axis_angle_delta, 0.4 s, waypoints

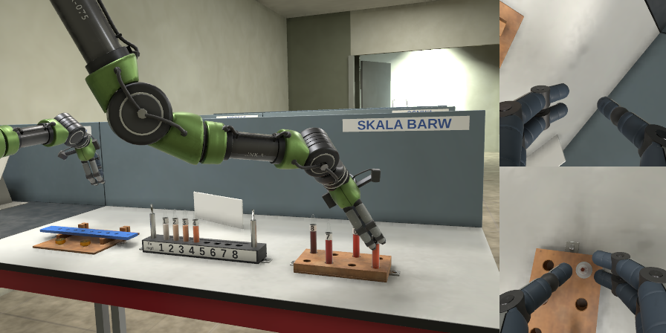R 654 -463 87, 31 -41 -85, -80 -60 0, 21, tips 0 -20 145, 12 18 146, -12 19 147. L 465 442 167, 44 25 -87, 47 76 45, 30, tips 0 24 145, 12 -23 147, -12 -23 147. Base. Camera -157 -962 363, 67 73 -12, 73 -68 -4

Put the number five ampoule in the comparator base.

right position: 0.0 0.2 -0.1; gripper: 1.7; thumb: 0.0 0.3 0.0; index: 0.0 -0.4 0.0; middle: 0.0 -0.5 -0.1
left position: 0.0 0.0 0.0; gripper: 3.1; thumb: 0.0 0.0 0.0; index: 0.0 0.0 0.0; middle: 0.0 0.0 0.0
base: 0.0 0.0 0.0
